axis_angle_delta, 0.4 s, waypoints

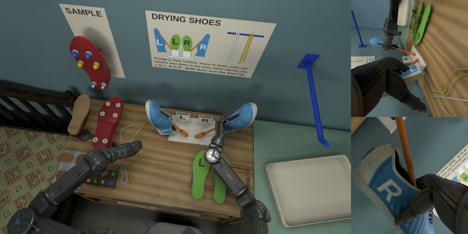R 661 -197 993, 55 -83 12, 82 56 13, 66, tips 12 -3 105, 18 74 106, 4 75 106, -10 76 103, -23 74 92. L 475 272 962, 63 10 -77, -16 99 0, 81, tips 13 10 103, 17 -87 105, 4 -90 105, -10 -90 102, -23 -88 85. Base. Camera 141 18 1953, 47 6 -88, 14 -99 1

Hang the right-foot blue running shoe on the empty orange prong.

right position: 0.0 3.0 -6.8; rotation: 0.51 0.55 -0.66 6.5; gripper: 5.0; thumb: -0.3 3.5 -0.1; index: 0.0 -0.9 0.0; middle: 0.0 -1.1 -0.1; ring: 0.1 -0.7 0.0; little: -0.1 0.0 0.0
left position: 0.0 0.0 0.0; thumb: 0.0 0.0 0.0; index: 0.0 -0.2 -0.1; middle: 0.0 0.1 0.1; ring: 0.0 0.0 0.0; little: 0.0 0.0 0.1
base: 0.0 0.0 0.0
